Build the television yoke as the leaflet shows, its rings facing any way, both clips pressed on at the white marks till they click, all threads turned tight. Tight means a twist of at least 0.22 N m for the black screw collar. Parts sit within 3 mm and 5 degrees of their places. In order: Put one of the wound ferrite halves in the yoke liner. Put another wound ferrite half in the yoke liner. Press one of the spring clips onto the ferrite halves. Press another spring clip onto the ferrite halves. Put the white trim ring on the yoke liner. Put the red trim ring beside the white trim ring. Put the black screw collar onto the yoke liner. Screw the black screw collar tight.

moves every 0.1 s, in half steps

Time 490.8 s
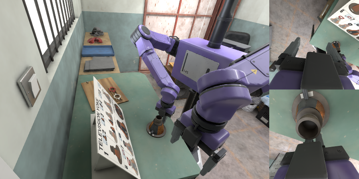C536 R550657388499600500423499563013e512554444 L543594301500600500446500584094e615519338

R500502498e493508505
R500498498e495504506
R500494498
R500490498
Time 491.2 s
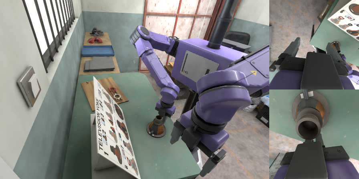C536 R550657388500600500423500563013e512555445 L543595301500600500446500584094e615520338

hold
hold
R500496500498500500500
hold
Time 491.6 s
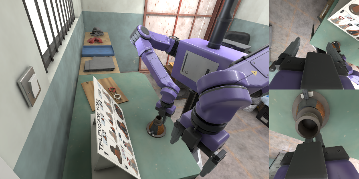C536 R550657388500600501423500563013e512555445 L543595301500600500446500584094e616520338

hold
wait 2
R500502500
R500506500
hold
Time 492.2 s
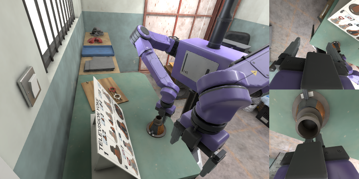C536 R550657388500600500423500563013e511555445 L543595301500600500446500584094e615520338

hold
hold
hold
hold
R500500500502500500516
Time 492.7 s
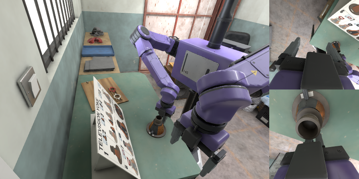C536 R550657388500600500423500563013e512555445 L543595301500600500446500584094e615520338

hold
hold
hold
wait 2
R500486502
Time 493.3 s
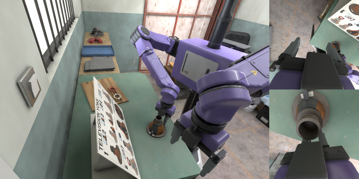C536 R550657388500600500423500563029e512555445 L543595301500600500446500584094e615520338

R496468504
R480446514e488470541
R459434530
R426438555
